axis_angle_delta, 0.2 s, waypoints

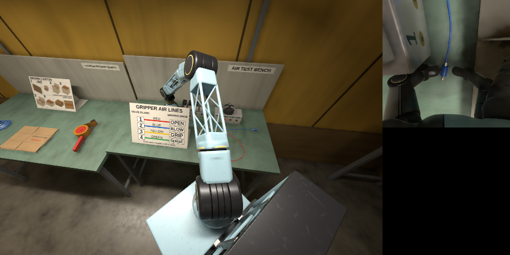R 752 -269 839, -12 -7 -99, -59 80 2, 25, tips 0 -25 158, 30 125 157, 0 23 160, -30 125 157. Base. Camera 1 155 1709, 52 -41 -75, -62 -78 0

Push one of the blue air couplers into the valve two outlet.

position: 0.1 0.0 -0.5; rotation: -0.53 -0.71 -0.45 0.1; gripper: 2.5; thumb: 0.0 0.0 0.0; index: 0.0 -0.1 0.0; middle: 0.0 0.0 0.0
base: 0.0 0.0 0.0
